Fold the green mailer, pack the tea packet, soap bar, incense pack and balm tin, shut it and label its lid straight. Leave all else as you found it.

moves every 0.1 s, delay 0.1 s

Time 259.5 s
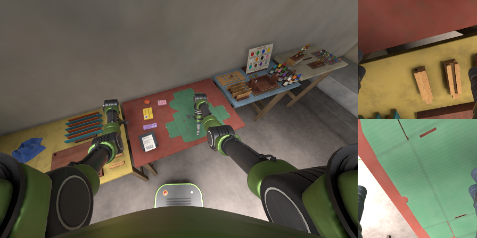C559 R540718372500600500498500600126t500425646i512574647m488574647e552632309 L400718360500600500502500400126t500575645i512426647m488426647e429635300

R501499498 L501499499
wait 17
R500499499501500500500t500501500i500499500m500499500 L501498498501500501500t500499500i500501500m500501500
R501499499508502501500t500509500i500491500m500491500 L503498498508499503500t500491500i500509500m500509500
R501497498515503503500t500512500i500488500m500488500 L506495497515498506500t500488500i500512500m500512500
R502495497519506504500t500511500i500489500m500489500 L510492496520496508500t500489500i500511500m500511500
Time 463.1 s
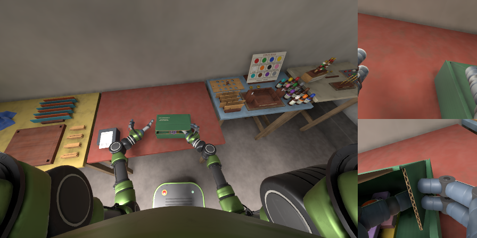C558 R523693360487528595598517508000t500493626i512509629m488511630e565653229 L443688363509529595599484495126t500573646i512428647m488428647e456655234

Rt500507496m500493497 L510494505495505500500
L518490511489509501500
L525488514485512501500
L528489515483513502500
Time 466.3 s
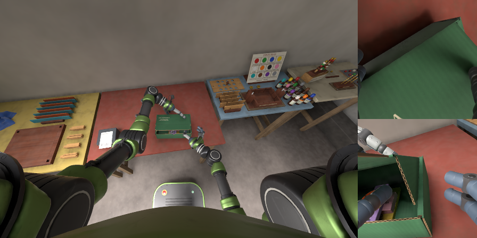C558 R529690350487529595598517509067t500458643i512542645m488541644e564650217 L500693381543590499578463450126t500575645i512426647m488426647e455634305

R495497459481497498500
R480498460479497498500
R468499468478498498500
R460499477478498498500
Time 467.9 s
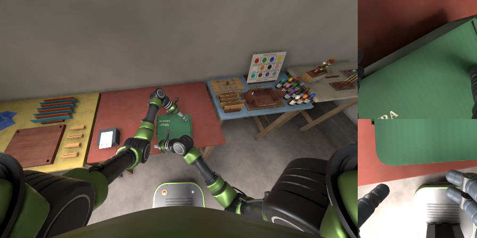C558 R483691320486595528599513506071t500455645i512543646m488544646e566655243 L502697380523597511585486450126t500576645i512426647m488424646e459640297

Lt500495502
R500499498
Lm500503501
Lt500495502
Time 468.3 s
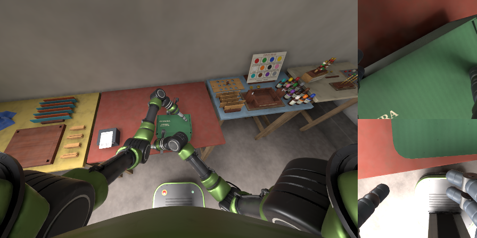C558 R479690318486597521599513506071t500455645i512543646m488544646e563655246 L502697380522597511586486450126t500576645i512426647m488425646e459640297

hold
L500502499501498501500m500504502
R501502506
R502505518500499500500 Lt500495502m500505502
R502512523
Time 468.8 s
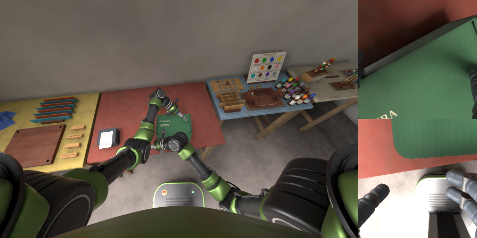C558 R479691319485597521599514506071t500455645i512543646m488544646e562655246 L502697380522597512586486450126t500576645i512426647m488425646e459640297

R502521517
R501529509
R500532505 Lt500496501
R500533504i500502500 Lm500508503
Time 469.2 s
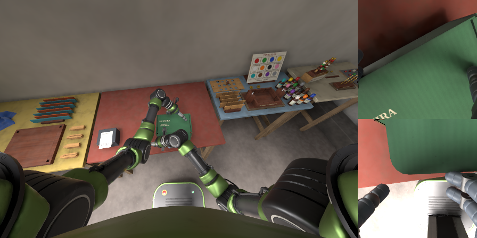C558 R479697324486597520599513506071t500455645i512542646m488544646e560655248 L502697380522597513586487450126t500573647i512426647m488423645e459640297

R500534503 Lt500499500m500509503
R500529505i500502500 L500500496498498499500t500500499
R500518510 L499498496497499495500t500501500m500510504
R499504516 L498495497495500492500t500502500
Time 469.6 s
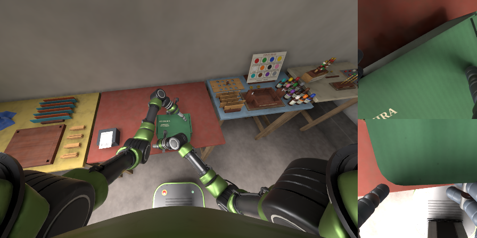C558 R479709325486597520599513506072t500455645i512545646m488544646e560655249 L501697380522597512586486450126t500571646i512426647m488424645e459640297

R499493520 L497494497494501490500t500503499m500510504
R498484522 L497493496493501489500m500513505
R498476524i500497501 L496493495492501488500t500502499m500517506
R497470524i500495501 L496493494491501487500m500522509
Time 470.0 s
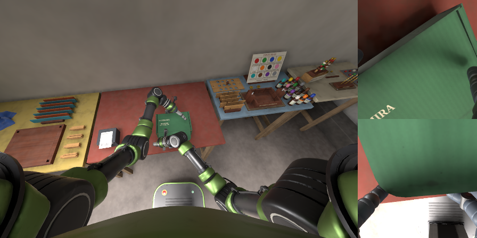C558 R480708329486597521599514504074t500455645i512548645m488544646e558655251 L500695381532594507582476448126t500574646i512426647m488415641e457637301

R497467524i500493501 L495493493491500486500m500527510
R498468519i500493501 L495492497492500487500m500523508
R499469514 L495494498492500488500m500519506
R500474513i500496500 L496495498494500491500t500498501
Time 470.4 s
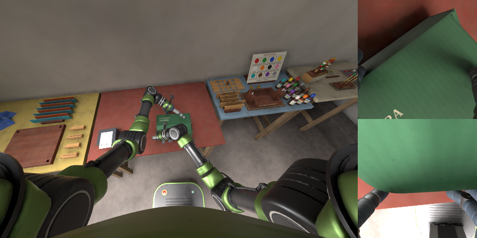C558 R479699337485597521599514505072t500455645i512544646m488544646e555655256 L499693380546589497575459448126t500576645i512426647m488428647e454634305

R499482516 L499498497497499496500m500512504
R499489516 L501501496500499501500m500509503
L503504495502499505500t500496502m500506502
R500496505i500501500 L505507495504498509500m500503501
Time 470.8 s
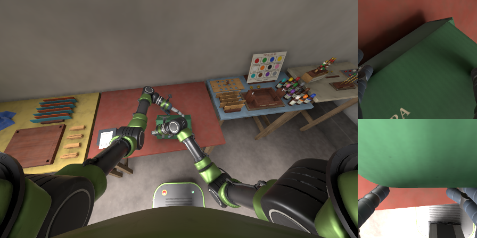C558 R479692341485597521599514506070t500455645i512540646m488544646e552654260 L498691380553585494572452451126t500579644i512426647m488435650e453632308

R500498500i500502500 L507511494506497514500t500492504m500500499
R500498497i500502500 L508514493508497517500t500490504m500497499
R500498495i500502500 L508515493509497517500t500488505m500495498
R500495489i500502500 L507516492508498516500t500485506m500493498
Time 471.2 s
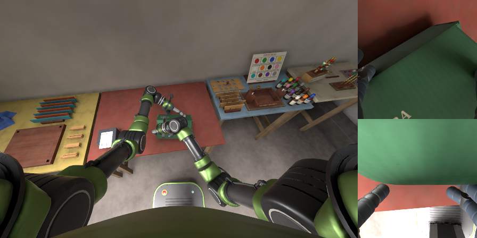C558 R479693342485597520599514505071t500455645i512542646m488544646e552654261 L500692381544590500578461451126t500583642i512426647m488437650e455635304

R501493479 L506516494507498515500t500484507m500493498
R501492476 L505513496507498514500t500486506m500494498
L504512497507497514500t500488505m500496499
R501498491 L505514496507497514500
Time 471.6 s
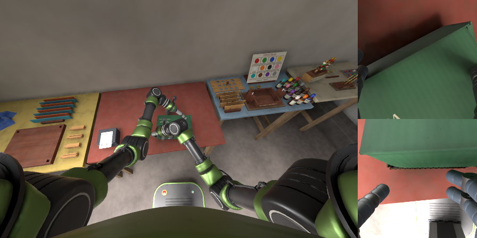C558 R479691337485597521599514506071t500455645i512543647m488544646e554655257 L501694380532595507584475451126t500578644i512426647m488428648e457638299

L505517496506498513500t500486505
L505519496505499512500t500484506
Lt500481507
Lt500478508
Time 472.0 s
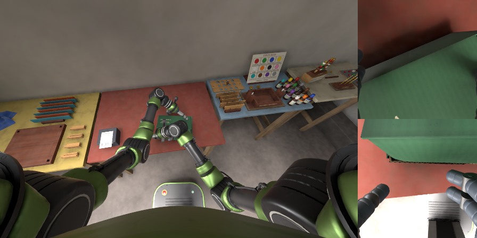C558 R479691335485597521599513507071t500455645i512544646m488544646e555655257 L502695381525596512586483452126t500582642i512426647m488425647e459640298

Lt500477508
Lt500476509
Lt500476509
Lt500475509
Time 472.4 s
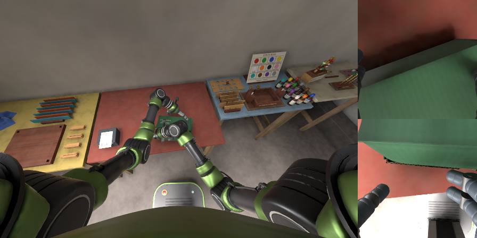C558 R479691335485597521599514507071t500455645i512544646m488544646e555655257 L502696381524596513587485453126t500580643i512426647m488425647e459640297

Lt500474509
Lt500473509
R499500501 Lt500472509
Lt500472509
Lt500471508
R500500500 Lt500471508
Lt500471508
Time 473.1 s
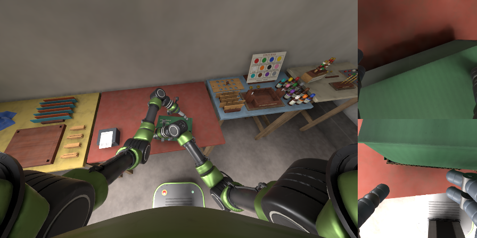C558 R479691335485597521599514507071t500455645i512544646m488544646e554655257 L503695381524596513587485453126t500576645i512426647m488425647e459640297

L497512496
R503499499500501500500 Lt500473507
R518497497500507500500 Lt500473507
R535494495500513500500
R547493494500512500500
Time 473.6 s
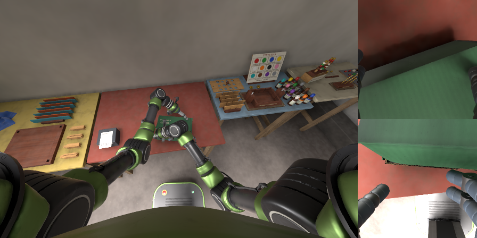C558 R480690335486597521599514504071t500455645i512544646m488544646e555655256 L503695381524596513587485453126t500575645i512426647m488425647e459640297

R548493496
R537496501
R523499506 Lt500474507
R510500510
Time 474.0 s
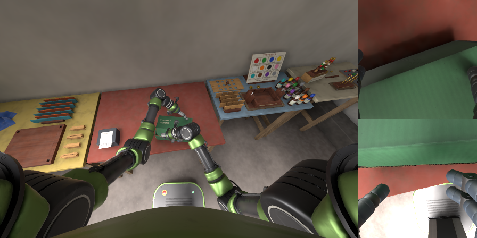C558 R497688334487597522599514494071t500455645i512544646m488544646e561656247 L502695381524596513587485453126t500574646i512426647m488425647e459640297

R504502511
R501505508
R500508503 Lt500475507
R499512500
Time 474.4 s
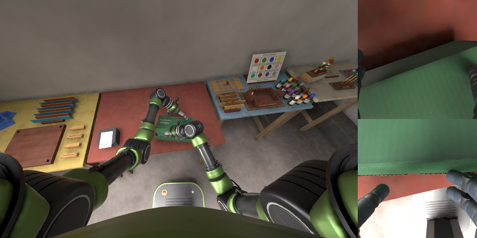C558 R499689337488597522599514494071t500455645i512544646m488544646e560656248 L503695381524596513587485453126t500574646i512426647m488425647e459640297

R499514499
R499511499
Ri500501500
hold
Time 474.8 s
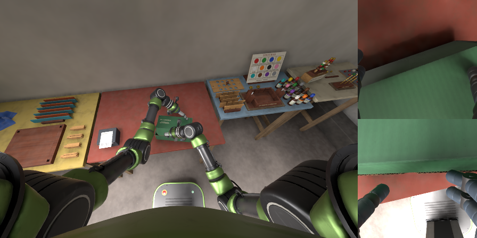C558 R499692337488597522599513494071t500455645i512543646m488544646e561656248 L503695381524596513587485454126t500574646i512426647m488425647e459640297

Lt500476507
hold
hold
R500497505
R500493510 Lt500476507
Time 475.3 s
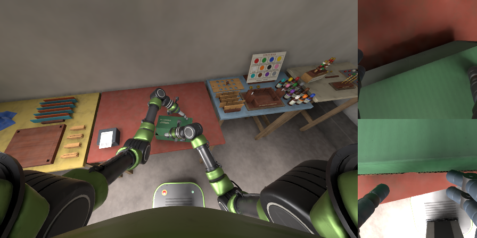C558 R499693337488597522599513494071t500455645i512544646m488544646e561656248 L503695381524596513587485454126t500575646i512426647m488425647e459640297

R500489513
R500489513
R500491510 Lt500481505
Lt500482505
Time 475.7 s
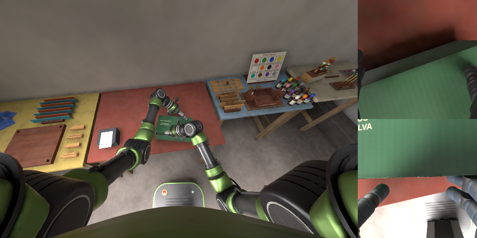C558 R499690340488597521599514493072t500455645i512544646m488544646e559656251 L503696381523596513587486454126t500570648i512426647m488425647e459640297

R499500503 Lt500484505
R499506501 Lt500485504
R499511500
R499513500 Lt500486504
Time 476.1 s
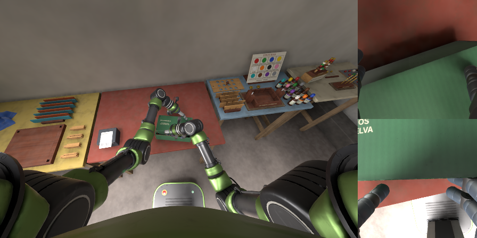C558 R499691340488597521599514493072t500455645i512544646m488544646e560656250 L502696381522596514588486454126t500571648i512426647m488425647e459640297

Lt500487504
R499505501 Lt500488503
Lt500489503
R500500502 Lt500490503
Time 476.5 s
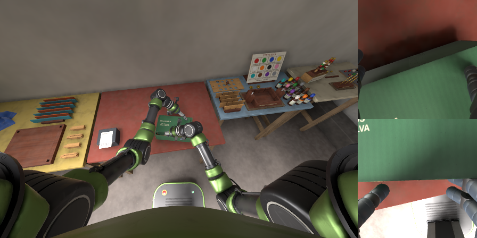C558 R499694339488597522599514493072t500455645i512544646m488544646e560656249 L502696381522597514588487454126t500571647i512426647m488425647e459640297

Lt500490503
Ri500499500 Lt500491503
R499498499 Lt500492503
R498497494
R496494489 Lt500492502
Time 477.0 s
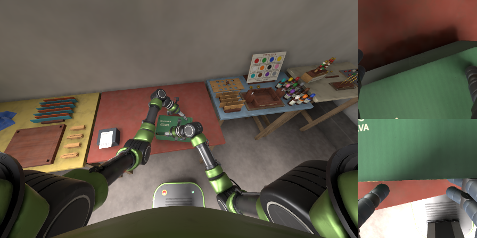C558 R499694339488597522599514493071t500455645i512544646m488544646e561656248 L502696381521597514588488454126t500572647i512426647m488425647e459640296

R494490487 Lt500492502
R493481490 Lt500493502
R491472496
R490469512 Lt500494502
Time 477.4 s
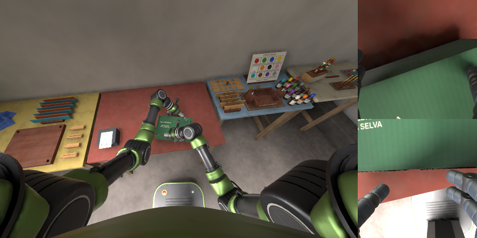C558 R497691335488597522599514494071t500455645i512543646m488544646e561655247 L502697380520597514587488453126t500572646i512426647m488425647e459641296

R489476533 Lt500495502
R491490541
R492504534 Lt500496502
R494514520
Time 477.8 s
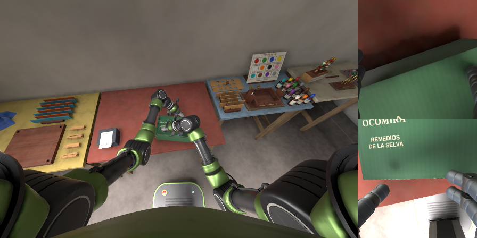C558 R494683343488597522599514494071t500455645i512543646m488544646e556655256 L502697380520597514587489453126t500573646i512426647m488425647e459641296

R496519508 Lt500496502
R499521502
R500520499
R500517499
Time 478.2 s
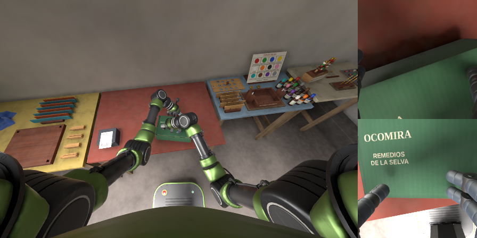C558 R492690348488597522599514494071t500455645i512543646m488544646e555655259 L502697380520597514587489453126t500574646i512426647m488425647e459641295

R500514499
R500509499 Lt500497501
hold
Lt500498501
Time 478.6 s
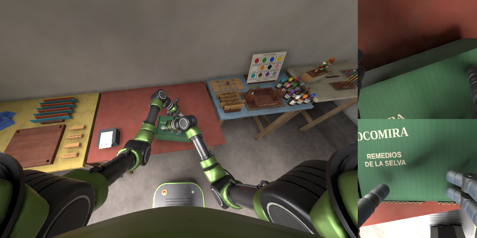C558 R492694348488597522599514494071t500455645i512543646m488544646e555655258 L502698380519597514587490453126t500573646i512426647m488425647e459641295

hold
hold
R498503500500502500500
R497505500500503500500 Lt500498500
Rm500499500
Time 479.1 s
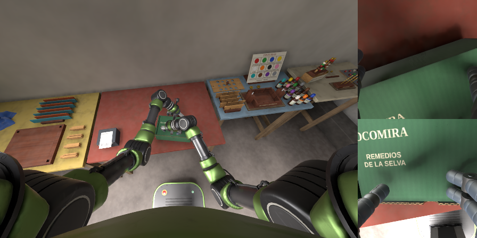C558 R492694349489597522599513493072t500455645i512543646m488545646e555655259 L502698380519597514587490453126t500574646i512426647m488425647e459641295

R499504499500502501500 L500501499t500499500
R500497498m500497501 L500494500
R501488496 L500486501t500495500i500504500m500505500
R506476491m500497501 L501474504t500488500i500512500m500513500
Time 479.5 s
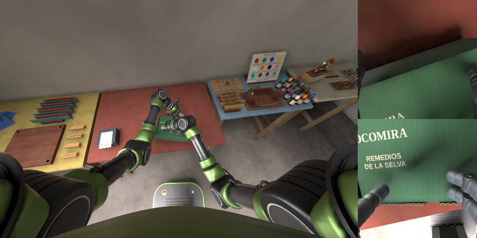C558 R492693348489597522599513491071t500455645i512543646m488544646e555655258 L502696380518597514587491452126t500572646i512427647m488427647e460641295

R510468487m500499500 L501467504
R509475489 L501473503t500490499i500511499m500510499
R506486493m500501500 Lt500490499i500511499m500510499
Lt500489500i500511500m500511500
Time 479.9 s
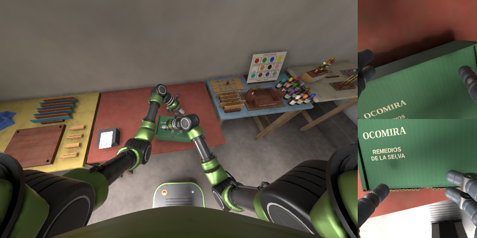C558 R495685345488597523599514491070t500455645i512543646m488543646e556655256 L502688381518597515587491452103t500560646i512440647m488440647e460640296

R500499499 Lt500488500i500512500m500512500
Lt500488497i500513497m500512498
L500499499t500488493i500512494m500512495
Lt500487487i500513488m500512489
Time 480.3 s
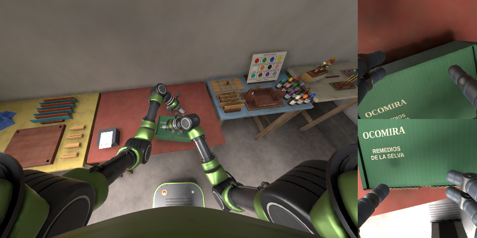C558 R495685345489597522599514491071t500455645i512543646m488543646e556655256 L502688381518597515587491452074t500546644i512455645m488454646e460640297

Lt500487487i500513487m500513486
R500499498 Lt500488490i500511490m500511489
Lt500489495i500510495m500510494
Lt500501500i500498500m500498500
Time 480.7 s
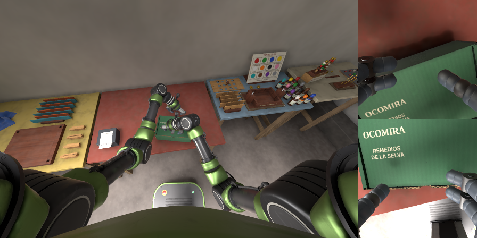C558 R495685345489597522599514491071t500455645i512543646m488543646e556655256 L502688381518597515587491452043t500530630i512470632m488470632e460640297

Lt500496498i500504498m500504498
Lt500496499i500504499m500504499
Lt500495498i500504498m500504498
Lt500493497i500505498m500505498
Lt500499500i500502500m500503500
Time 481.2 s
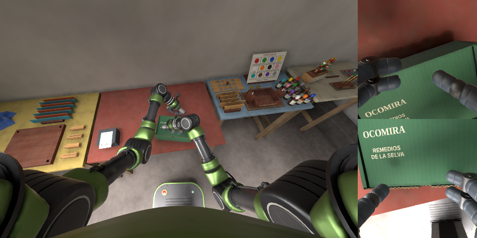C558 R495685345489597522599514491071t500455645i512543646m488543646e556655256 L502688381518597515587491452033t500525629i512475630m488474630e460640297

R505498497t500508489i500492489m500492489 L489498494503501503500t500498500i500502500m500502500
R514495493t500512484i500488484m500488484 L469497485508504507500t500502502i500500501m500501501
R529496492501500499500t500511486i500489486m500489486 L450496477512507511500t500497500i500502500m500502500
R545500493502500497500t500511492i500490492m500490492 L440495472514508513500t500501501i500500501m500500501
